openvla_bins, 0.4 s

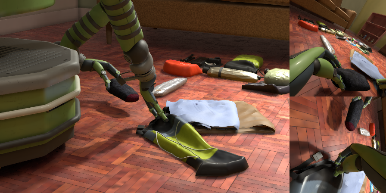R 60 69 1574, 51 86 3, -14 5 99, 0, tips 12 36 148, 23 50 144, 6 50 144. L -116 -44 1810, 57 70 -42, -72 18 -67, 32, tips 12 -10 146, 24 -56 145, 6 -57 146. Camera 552, 3 -96 -29

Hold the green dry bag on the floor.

128 128 128 128 128 128 0 130 139 125 128 128 128 128 128 128 128 128 128 128 128 128 36 128 128 128 128 128 128 128 128 128
